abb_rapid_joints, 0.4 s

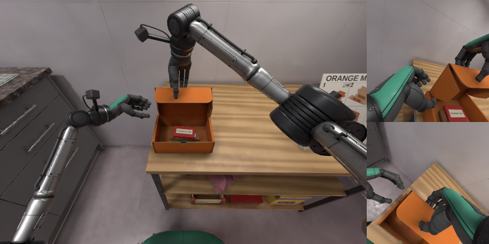R joints 84 9 -59 73 56 -98 46, 565 30 995, -33 1 -94, 94 14 -32, 46, tips 15 14 124, 21 75 125, 4 75 125, -13 71 122, -27 73 109. L joints 15 25 -1 108 66 -53 29, 552 143 922, 13 -86 -50, -99 -10 -9, 46, tips 15 -16 124, 21 -77 125, 4 -77 125, -13 -77 122, -27 -79 109. Torso joints 234. Base. Head 0 39. Camera 144 0 1285, 68 0 -73, 0 -100 0
T_ROB_R: MoveAbsJ [84.3,8.8,-58.9,72.7,55.8,-97.6,45.8], vmax, fine, tool0;
T_ROB_R: g_MoveTo 46.3;
T_ROB_R: Set_thumb [15.0,13.7,124.4];
T_ROB_R: Set_index [20.5,75.1,124.8];
T_ROB_R: Set_middle [3.9,74.7,125.1];
T_ROB_R: Set_ring [-12.7,70.9,121.6];
T_ROB_R: Set_little [-27.5,72.9,108.9];
T_ROB_L: MoveAbsJ [15.4,24.9,-1.2,107.8,66.1,-53.5,28.7], vmax, fine, tool0;
T_ROB_L: g_MoveTo 45.5;
T_ROB_L: Set_thumb [15.0,-16.4,124.3];
T_ROB_L: Set_index [20.7,-77.1,125.5];
T_ROB_L: Set_middle [4.1,-76.7,125.3];
T_ROB_L: Set_ring [-12.8,-77.2,121.9];
T_ROB_L: Set_little [-27.3,-79.3,109.4];
Set_torso [233.9];
Set_base [0.0,0.0,0.0];
Set_head [-0.1,39.0];

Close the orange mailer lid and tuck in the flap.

T_ROB_R: MoveAbsJ [84.2,8.8,-58.9,72.7,55.7,-97.3,45.7], vmax, fine, tool0;
T_ROB_R: g_MoveTo 31.1;
T_ROB_R: Set_thumb [15.0,17.1,124.3];
T_ROB_R: Set_index [20.5,73.5,124.6];
T_ROB_R: Set_middle [3.8,74.6,125.2];
T_ROB_R: Set_ring [-12.7,70.8,121.6];
T_ROB_R: Set_little [-27.5,72.7,108.9];
T_ROB_L: MoveAbsJ [12.6,25.8,-7.6,117.5,41.6,-55.5,38.1], vmax, fine, tool0;
T_ROB_L: g_MoveTo 45.2;
T_ROB_L: Set_thumb [14.9,-16.7,124.3];
T_ROB_L: Set_middle [4.1,-76.7,125.4];
T_ROB_L: Set_ring [-12.8,-77.3,122.0];
T_ROB_L: Set_little [-27.3,-79.4,109.4];
Set_base [0.0,0.2,0.0];
Set_head [0.0,39.0];
